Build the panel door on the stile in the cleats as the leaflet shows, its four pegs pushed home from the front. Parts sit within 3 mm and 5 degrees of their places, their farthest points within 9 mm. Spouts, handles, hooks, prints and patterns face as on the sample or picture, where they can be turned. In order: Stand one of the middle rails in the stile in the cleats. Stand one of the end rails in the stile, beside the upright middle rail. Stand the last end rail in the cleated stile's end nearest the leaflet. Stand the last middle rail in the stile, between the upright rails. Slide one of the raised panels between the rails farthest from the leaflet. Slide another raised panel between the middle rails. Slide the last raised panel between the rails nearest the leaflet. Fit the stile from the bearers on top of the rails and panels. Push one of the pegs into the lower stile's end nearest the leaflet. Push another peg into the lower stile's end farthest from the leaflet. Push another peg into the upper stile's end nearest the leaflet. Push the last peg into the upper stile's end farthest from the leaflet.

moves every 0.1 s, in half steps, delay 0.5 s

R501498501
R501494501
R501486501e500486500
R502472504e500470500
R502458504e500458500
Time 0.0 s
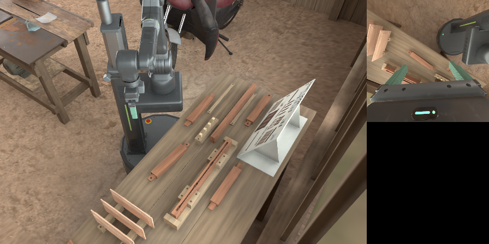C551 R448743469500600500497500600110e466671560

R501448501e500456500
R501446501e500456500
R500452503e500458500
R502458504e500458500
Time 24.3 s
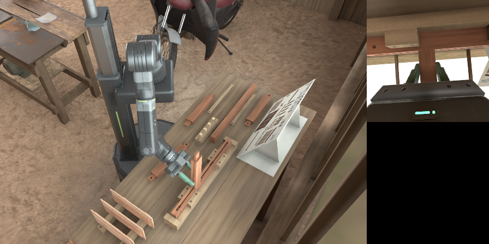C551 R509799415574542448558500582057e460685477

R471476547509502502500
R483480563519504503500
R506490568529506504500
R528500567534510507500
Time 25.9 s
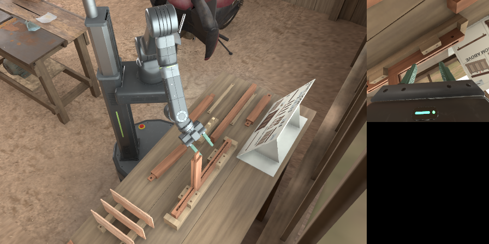C551 R524798455557577470576465554057e482663501

R552508561524514503500
R552508561524514503500
R551510563524514503500
R551510563524514503500
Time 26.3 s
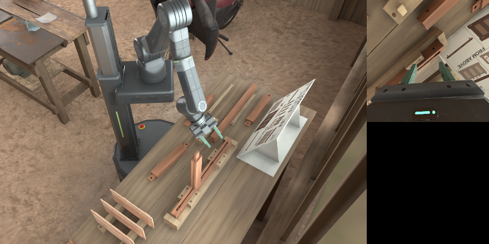C551 R535800467553582479582457539057e493662507

R551508563523514505500
R552508564524516506500
R553508567524516506500
R551506566523516507500
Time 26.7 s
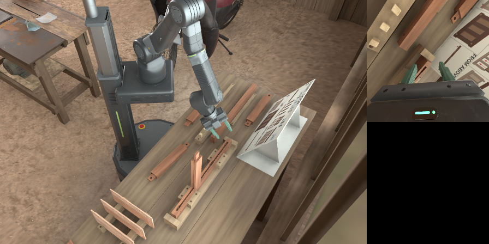C551 R547802480549587489586454522057e503662515

R553506567522518509500
R555506570522520509500
R557506571524520509500
R561506572524520509500
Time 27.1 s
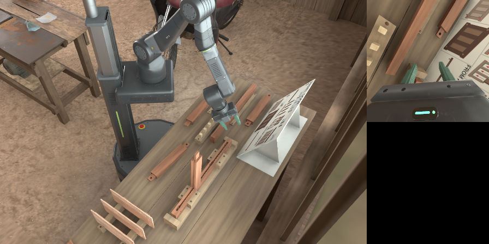C551 R558804494545589500589455504057e513664523

R566504574525522512500
R569502579525524514500
R571500579525524514500
R573502580523524513500
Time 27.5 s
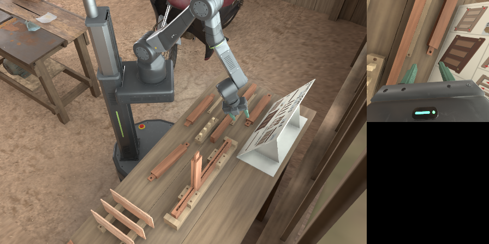C551 R570806509539592509592463485057e522666531

R572502582523526513500
R569504582525524514500
R560510574520520513500
R548518560516516512500
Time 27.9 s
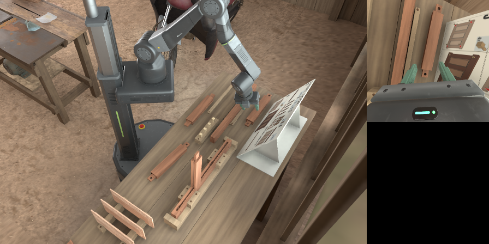C551 R585807525532593520590477464057e530670540

R529520540512512508500
R514518521
R505512507503502500500
R501506501
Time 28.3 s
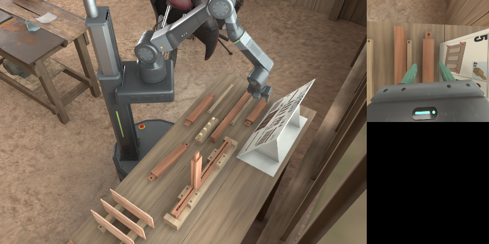C551 R600809542526592530584494446057e538677548

hold
R499500501
hold
hold
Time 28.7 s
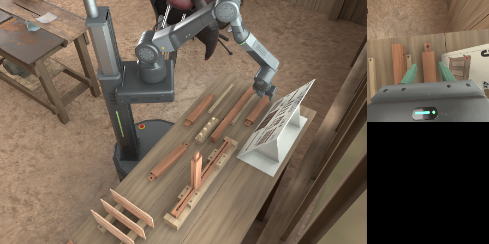C551 R605813547524591534581500442057e542682550

R497500500
hold
R497508500
R497526500
R499540499
R500544500
R499540499
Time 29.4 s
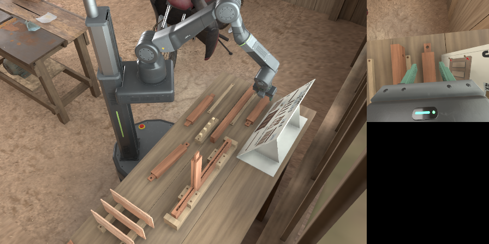C551 R605813547524591534581500442057e543682550

R499528499
R499514499
R499506501
R499504501
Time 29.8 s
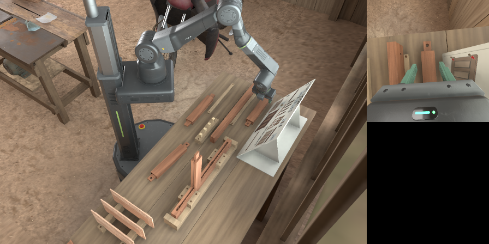C551 R605820547524591534581500442057e546688549

hold
hold
hold
hold
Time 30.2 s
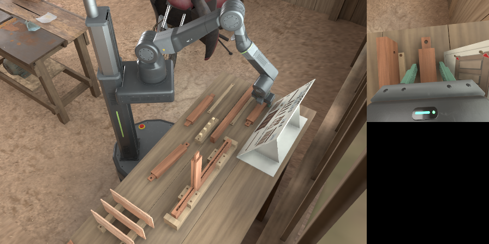C551 R605825547524591534581500442057e548691549

R497498500
R496498499
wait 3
R499498501500500500460
R499498501500500500460
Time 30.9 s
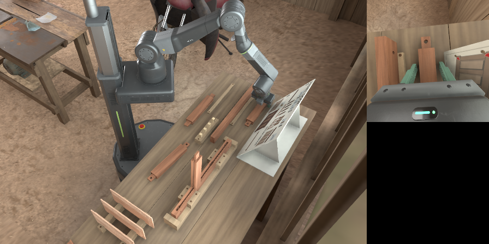C551 R605826547524591534581500442057e548691548

R499498501500500500460
hold
hold
R497498500500500500461
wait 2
R499488501
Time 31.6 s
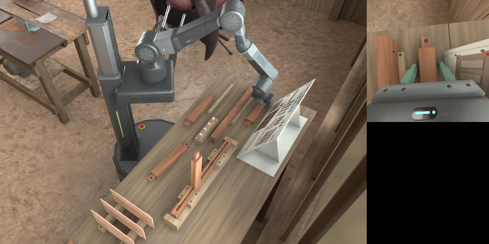C551 R605826547524591534581500442039e548691548

R499468501
R497448497499500499500
R494436492
R485434472494496497500
R474436446488490492500
R463440422484486488500
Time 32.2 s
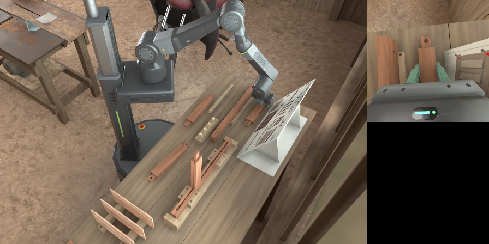C551 R605824547524591534581500442039e547689549

R455444413483486489500
R451450412480486490500
R449454413480484490500
R448456412480482490500
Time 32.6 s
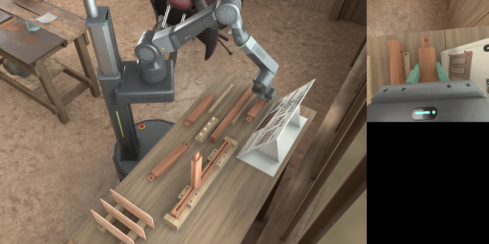C551 R603811542526591532582497443039e539679547

R446456410478482488500
R444458411478484488500
R442458412477484490500
R444456413477482490500
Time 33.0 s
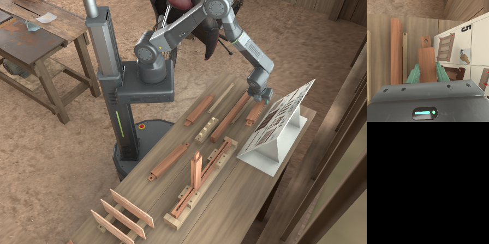C551 R593800524531592523587482454039e528669540

R445456415477482490500
R445456412476484491500
R446454410474484490500
R448452412474486490500
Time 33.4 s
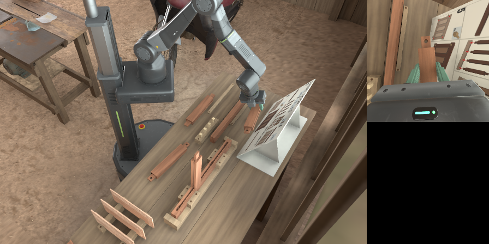C551 R582791504536592513590469469039e517661534

R448452412476486491500
R448452412476486491500
R451452412476488491500
R452450410474490493500
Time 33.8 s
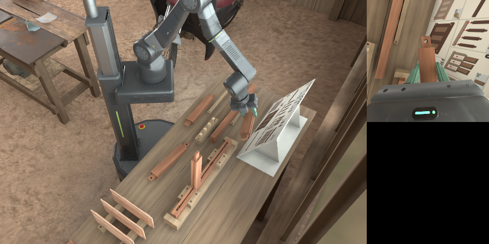C551 R570782485542591502590458488039e506656529

R454448411474490493500
R454446411476490491500
R454446411476492491500
R455446410476492491500
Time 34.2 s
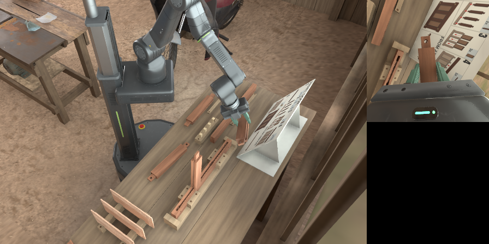C551 R558771463550586490587451507039e495653525

R454446411476494491500
R451448412476494491500
R448450415476492491500
R445454415474490493500
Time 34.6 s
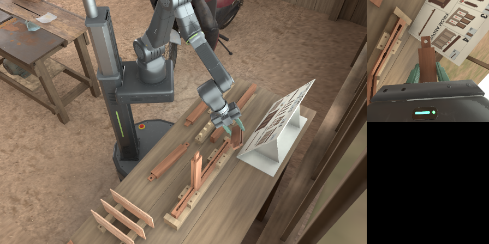C551 R550761446555581480583448521039e487651521

R440460415473490494500
R434472415470488494500
R431486418469486496500
R429506427467484497500
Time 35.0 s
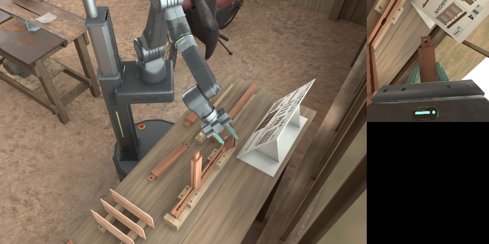C551 R539750426561573470578448535039e480652516

R431524437467484500500
R433542449467484500500
R434556459469486501500
R438568467470488503500
